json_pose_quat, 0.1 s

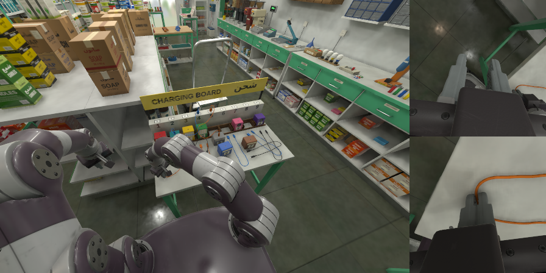R 447 106 12, 0 0 -100, 69 -73 0, 4. L 460 323 233, 26 18 -95, 56 -83 -1, 31. Base. Camera 18 -21 775, 64 -19 -74, -29 -96 0
{"right": {"position": [0.447, 0.106, 0.012], "rotation": [0.000, 0.929, 0.370, -0.001], "gripper": 0.004}, "left": {"position": [0.460, 0.323, 0.233], "rotation": [0.050, -0.944, -0.287, -0.152], "gripper": 0.031}, "base": [0.000, 0.000, 0.000]}

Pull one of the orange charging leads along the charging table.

{"right": {"gripper": 0.000}}
